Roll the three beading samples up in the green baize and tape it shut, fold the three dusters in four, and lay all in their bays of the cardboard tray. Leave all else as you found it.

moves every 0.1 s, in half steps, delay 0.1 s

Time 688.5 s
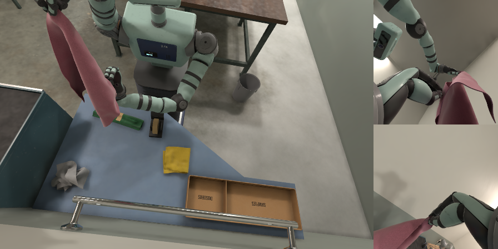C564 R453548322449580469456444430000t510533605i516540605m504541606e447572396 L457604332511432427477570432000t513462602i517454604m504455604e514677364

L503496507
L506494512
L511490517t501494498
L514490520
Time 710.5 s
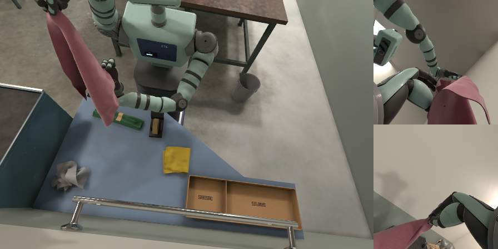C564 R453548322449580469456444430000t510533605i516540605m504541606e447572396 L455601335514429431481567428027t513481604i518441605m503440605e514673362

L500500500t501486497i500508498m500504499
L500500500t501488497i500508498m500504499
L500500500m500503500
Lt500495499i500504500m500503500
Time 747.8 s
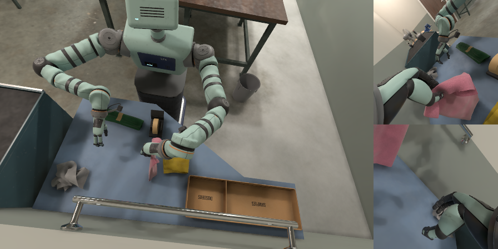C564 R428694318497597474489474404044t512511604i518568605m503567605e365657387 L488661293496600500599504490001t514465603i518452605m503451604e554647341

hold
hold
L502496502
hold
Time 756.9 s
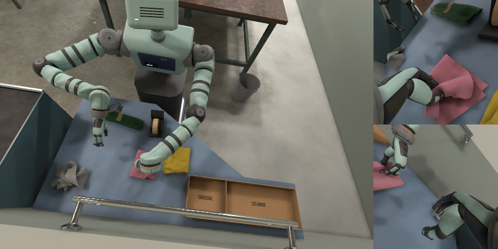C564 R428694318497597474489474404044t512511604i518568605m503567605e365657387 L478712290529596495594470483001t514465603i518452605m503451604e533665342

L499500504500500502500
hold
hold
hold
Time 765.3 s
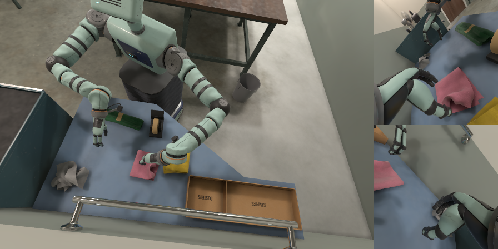C564 R428694317497597475488475404044t512511604i518568605m503567605e372663396 L487694293500600500600500505060t512497605i518425605m503424605e558655346

R503496503
hold
hold
hold
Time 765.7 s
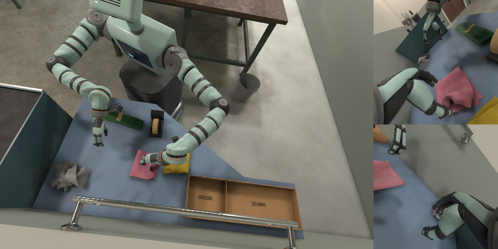C564 R428694318497597475488475404044t512511604i518568605m503567605e372663396 L487694293500600500600500505060t512497605i518425605m503424605e558654346

R491496496501500504500 L480490500501496504500
R478494489503500507500t500501500i500499500 L456482496502490509500t501496500i500503500m500502500
R467494482506500512500 L436480492502484511500t500499500i500502500
R460494477507500514500i499500500m500499500 L423480489503480513500t500498500m500501500
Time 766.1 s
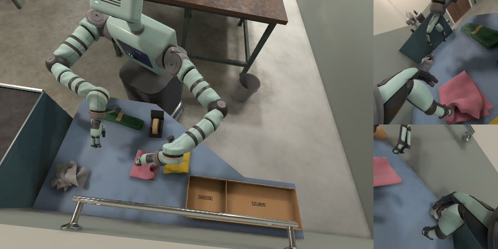C564 R425694316493597477489476404043t512511604i518567605m503567605e372662396 L480692292496600501599504510057t513495605i518426605m503425605e556655345

R458496476507500516500i500499500 L417482488503478515500t500492500i500505500m500503500
R458496476505500515500i499500500 L417484488502478517500t500496500m500505500
R458494476505500515500t500505500i500497500m500498499 L417488486502480517500t500496500m500505500
R456496476507500516500t500502500i500499500m500499500 L418492484502480517500t500497500i500503500m500502500
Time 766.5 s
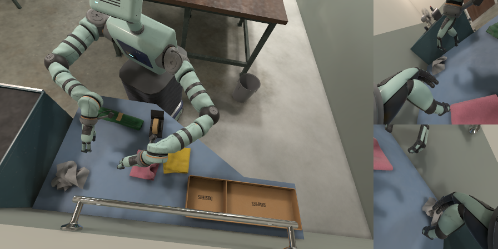C564 R415694310481597482492480402042t512512604i517567605m503566605e373659395 L461689288484599503595514526048t513491605i518431605m503429605e547660339

R454498475505498513500t500504500i500497500m500498500 L418496482502482519500t500499500m500502500
R452500475504498509500t500499500i500499500m501500500 L418500482500484518500t500498500i500502500
R452506475504498509500t500499500 L420506482498486518500t500493499i500505499m500504499
R452510477504498509500t500499500m500499500 L420512480498486520500t500496500i500503500m500505500
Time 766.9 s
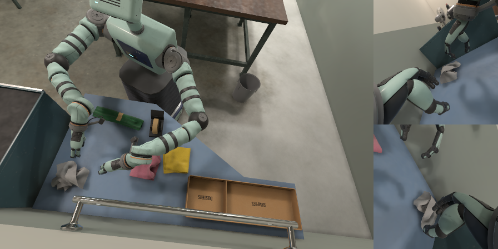C564 R404694303473595486495484401037t513515604i517564605m504565605e374657394 L443689284472596502589525539043t513488605i518433605m503432605e536665334

R450516477503498507500m500499500 L421516478500488520500t500497500i500503500m500502500
R450522477503498507500m499500500 L421522476500488518500m500501500
R450526477503498507500t500504500i500497500m500499500 L422528474498486518500t500499500m500501500
R449526478503498507500t500501500i500499500 L428532476498488518500t500493499i500504500m500503500
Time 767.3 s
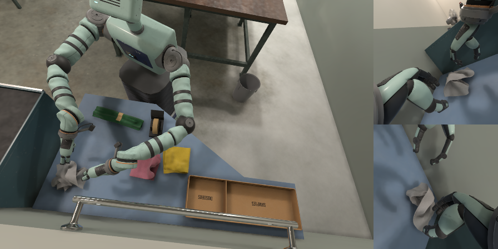C564 R393699297468594489497488401038t512514604i517564605m503564605e376658394 L425694278458591500580537547036t513484605i518437605m503435605e522672332

R461520483503498507500t500504500i500498500m500498500 L443526481498490516500t500499500i500501500m500501500
R474512490t500499500i500501500m500500501 L462518487497492512500t500494499i500504499m500502499
R488502497500500502500m500501500 L480508496t500502500i500499500m500501500
R497498503m500501500
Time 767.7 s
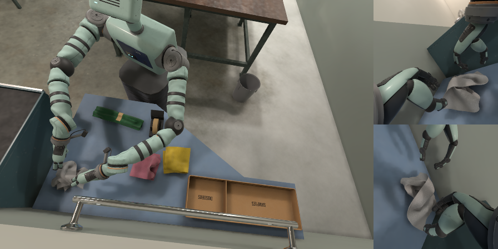C564 R385704293465593491498490401034t513516604i517563605m503563606e379660392 L413700274449586497573545551029t513480604i518440605m503437605e510678333

hold
hold
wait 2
R499496506 L499496504
R498496508 L497496505
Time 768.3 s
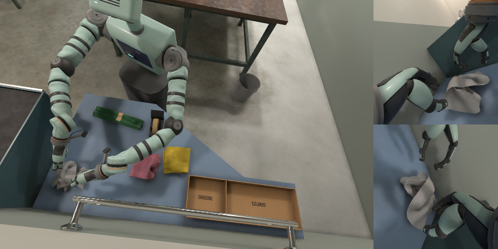C564 R385704293464593491498490401036t512515604i518563605m503564605e380660392 L413700273449586496573545551032t513483604i518438605m503438605e509678333

R498496508
hold
hold
R493500503500496502500 L493496496501504496500
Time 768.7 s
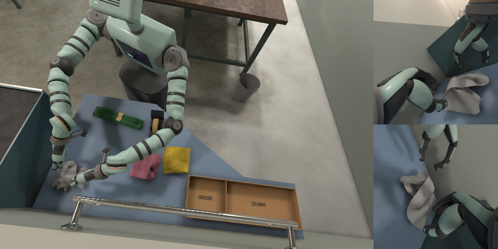C564 R385704294464593491498489401036t512515604i518563605m503564605e379660392 L412700274449586496573545551032t513483604i518438605m503438605e509678333

R484504498501494504500 L486498491502508492500
R476510497501492506500t501505500i500497500m500498500 L480502489500512490500
R475512494501490506500t500502500i500498500 L476506487501514488500
R476514497501490506500t500504500i500498500 L482508490501514486500
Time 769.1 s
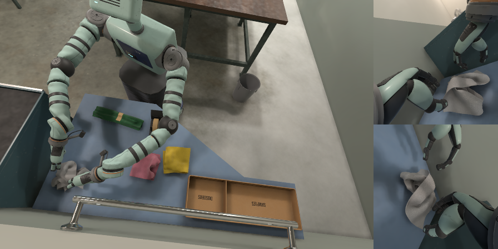C564 R382706293462592490503490401035t513516604i517563605m503564605e379661392 L410701271453589500578541547032t513483604i518438605m503438605e501676333

R484514500501492506500t500499500 L490510498501512488500
R487514501t500499500 L497514503499508494500
R491514502 L501520506500502498500
R495516505i500501500 L503528507
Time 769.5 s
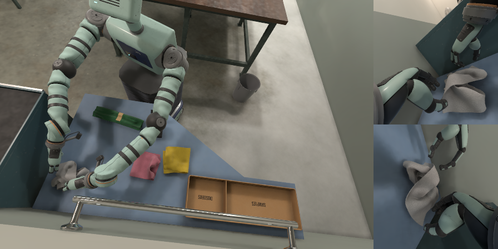C564 R377710291459590488509491401032t513517604i517561605m503562605e381663392 L407704269460592505585535540032t513483604i518438605m503438605e489671334

R495514505 L501530504
R497510505 L501524506
R499506506 L503516507
R501502506 L503506507
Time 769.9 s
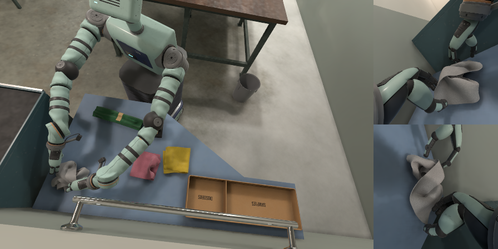C564 R376714291459590488509491401033t513517604i517562605m503562605e383664392 L407711269461592505585534540032t513483604i518438605m503438605e486673335

hold
hold
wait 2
R500496508
R502494511
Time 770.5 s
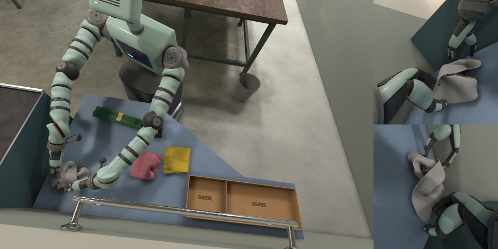C564 R376715290459590488509491401033t513517604i517562605m503562605e383665392 L407713269461592505585534540032t513483604i518438605m503438605e485673335

hold
hold
hold
R501498504 L501496504
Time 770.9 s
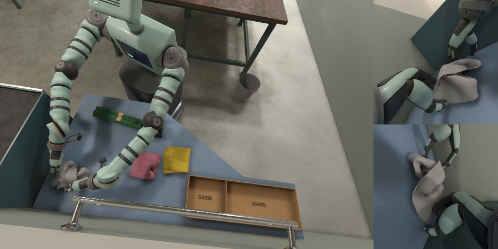C564 R376714291459590488509491401033t513517604i517562605m503562605e382665392 L407713269461592505585534540032t513483604i518438605m503438605e485673335

R503498505 Lt500496500i500503500m500501500
R503498505 L499494504t500499500i500502500m500502500
L499492504t500496500i500505500m500505500
R503498507 Lt500497500i500505500m500505500
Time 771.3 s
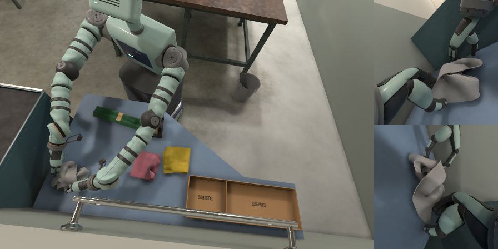C564 R376715291459590488509491401033t513517604i517562605m503562605e383665392 L406713268461592505585534540029t513481604i518440605m503439605e481671336

L500494508m500505500
Lt500497500i500504500m500505500
Lt500497500
Lt500497500
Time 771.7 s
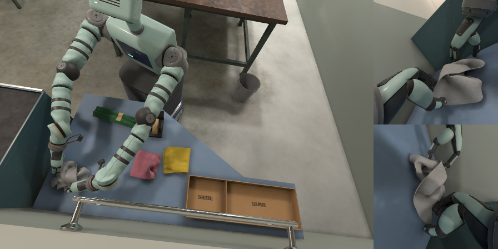C564 R377715291459590488509491401033t513517604i517562605m503562605e383665392 L406713268461592505585534540020t513478604i518445605m503445605e477667337

Li500502499
Lt500499500i500502500m500502500
Lt500496500i500503500m500503500
Lt500499500i500499500m500501500
Lt500493498i500503499m500502499
Lt499500500i500499500m500501500
Lt500497499i500503499m500502499
Lt501493498i500505499m500503499
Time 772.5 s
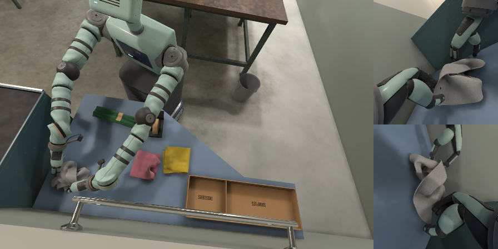C564 R376715291459590488509491401033t513517604i517562605m503562605e383665392 L406713268461592505585534540009t513471604i518449605m503450605e477667337

Lt501489497i499507498m500503499
hold
Li500504499m500502499
R501498506 Lt501495498m500502499
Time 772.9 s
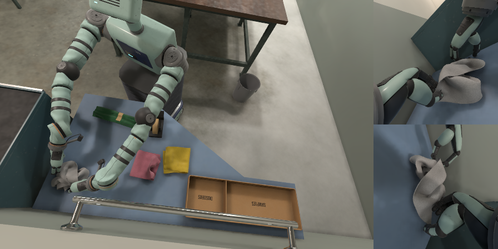C564 R376715291459590488509491401033t513517604i517562605m503562605e383665392 L406713268461592505585534540000t513465602i517453604m503453604e477667337

Lt501494498i500505499m500502500
hold
Li499506498m500502500
Lt501493498
hold
Li500506498
Lm500502499
Rt501500501 Lt501493497i500507497
Lt501492497
hold
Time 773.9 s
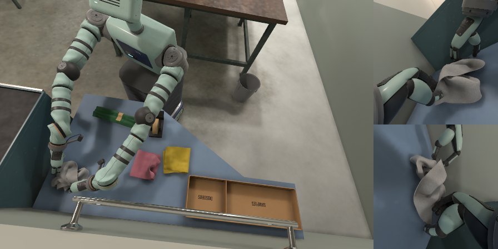C564 R377715291459590488509491401032t512517605i517562605m503562605e384665392 L406713268461592505585534540000t513464603i518454604m503455604e477667337

Rt501500500
hold
Li499507498
R501498506
Rt501502500i500498500m500498500
R501500506t501505499m500499500 Lm501503500
Rt501509498i500495499m500497499 Li500507497
R499498506t502514497i500493499m500496499
Rt502513497i500493498m500496499 Lt501491497
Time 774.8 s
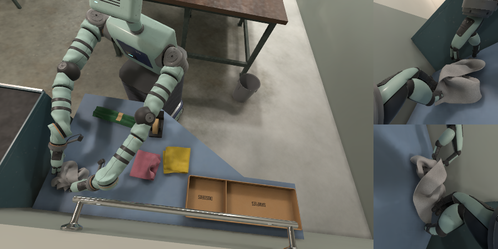C564 R377716291459590489509491401027t512520604i517560605m503560605e384665392 L406713268461592505585534540000t513465603i517454605m504456604e477667337

R501496506t501505500i500497500
Rt500499501
R500498508t499498501m500499500 Li499508497
R501498506
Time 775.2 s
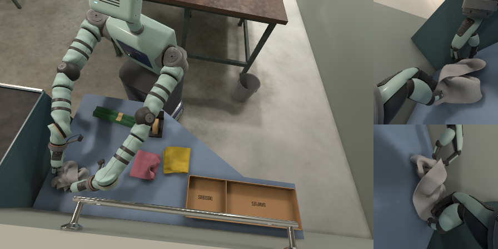C564 R376716290459590488509491401013t514530603i517554604m503557604e384665392 L406713268461592505585534540000t513465603i518454605m504456605e477667337

R501498506t500498501
Rm500499501 Lm500503498
R501500506
Rt500497501
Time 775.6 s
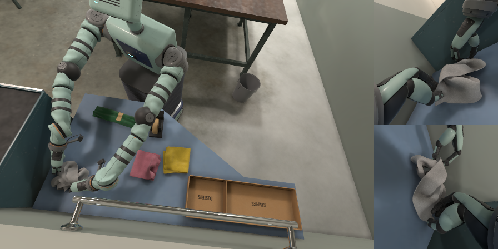C564 R377716290459590488509491401013t513529603i517554604m503556604e384666392 L406713268461592505585534540000t513465603i517455605m504456604e477667337

Lm500503499
hold
Rt500497501i500501501
Ri500500501m500498500 Lt501490496
Rt500499501m500499500
Rt501505499i500497499m500497499
R498500508t502511497i500494498m500496499
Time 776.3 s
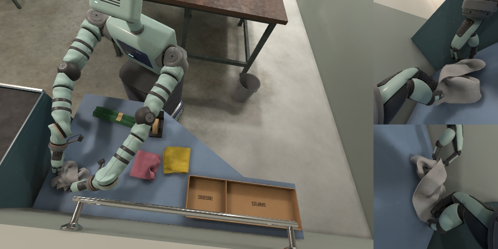C564 R377716290459590488509491401013t512529604i517553605m504554605e384666391 L406713268461592505585534540000t513465603i517455605m504456605e477667337

Ri500493498m500496499
Rt501508497m500497499
Rm500498499
Ri500496499m500498500
hold
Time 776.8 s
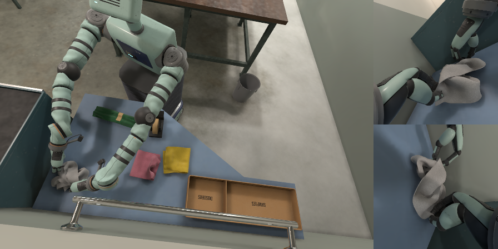C564 R377716290459590488509491401000t513537601i517550604m504549604e384666392 L406713268461592505585534540000t513465603i517455605m504456605e477667337

Rt501504499i500495499
hold
Rm500498499
Rt501505498i500494498
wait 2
R501492506 L502488509
R503484507 L502480509e511506496
R505474507t500504499i500496499m500499500 L502474509500498500500e526514492
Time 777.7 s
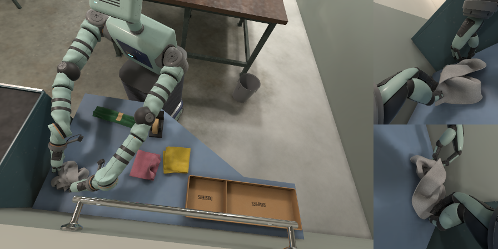C564 R377715290459590488509491401000t514537602i517549604m503548604e384665392 L406712268461592505585534540000t513465603i517455605m504456605e477667337

R506468510500502500500t500500501i500499500m500501501 L506470510498496500500e535518489
R510466510500504500500t500498501 L508468510500496500500e537514492
R510466510498504500500t500499500 L511468513500494500500e537512490
R508468510498504498500i500498500 L513470513500494500500
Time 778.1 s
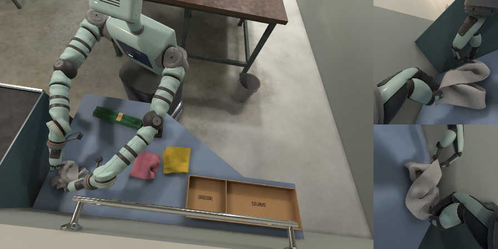C564 R378709291459590489507491401000t513536603i518549605m503548604e381663392 L406706268461592504584534542000t513465603i517455605m504456605e485670334

R510466510500504498500t500501500m500499500 L516466512500494502500
R511470513500504500500 L519470515500494502500
R511470513498504500500 L519470515500494500500
R510476512498504500500t500502500 L516476512500494500500
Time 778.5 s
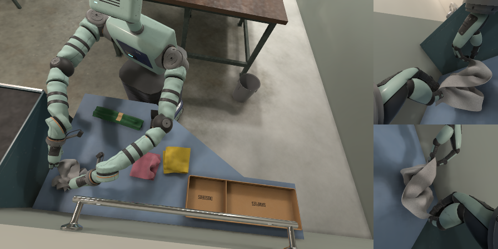C564 R380703293459591490504490401000t513535603i518548605m503548604e379660392 L410700270461592501582534547000t513465603i517455605m504456605e496672332

R506484510i500498499 L512482511
R503490507m500499500 L507488508
L503494505
hold
